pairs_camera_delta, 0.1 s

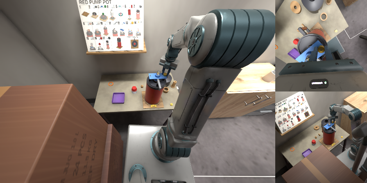R 202 -130 668, 0 59 81, 85 43 -31, 24. Base. Head 2 54. Camera 1512, 0 -58 -81

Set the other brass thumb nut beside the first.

position x=+0 y=+0 z=-1 rotation rx=+0.0 ry=-17.6 rz=-23.7 grip=-6 | base forward=+0 left=+0 turn_left=+0.0
